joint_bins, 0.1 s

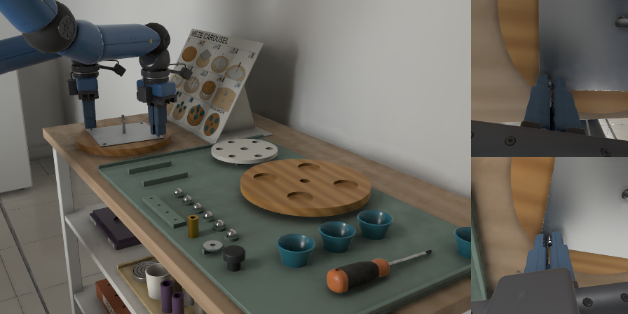R joints -41 34 52 0 -86 -167, 493 148 42, 0 0 -100, -48 88 0, 8. L joints 11 -15 116 0 -101 167, 338 266 42, 0 0 -100, -3 -100 0, 8. Torso joints 818. Base. Camera 235 -1126 429, 32 88 -34, 94 -34 0

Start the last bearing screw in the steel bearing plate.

128 128 126 128 130 128 0 129 128 126 128 130 127 1 128 128 128 128
